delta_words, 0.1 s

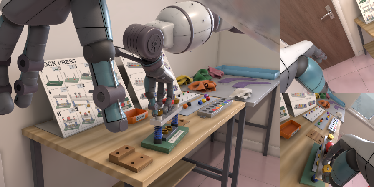R 62 250 794, -1 100 2, 62 -1 79, 18, tips 18 37 153, 34 73 153, 8 77 154. L -87 81 269, 0 100 0, 88 0 -47, 119, tips 22 14 152, 30 -130 154, 6 -130 154. Base. Camera 387, 0 24 97, 100 -2 0

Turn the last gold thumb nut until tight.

R right 2 up 1 tipnear 1 cw 2 close 15t513525492i498492497m500488496 L right 1 B500500500
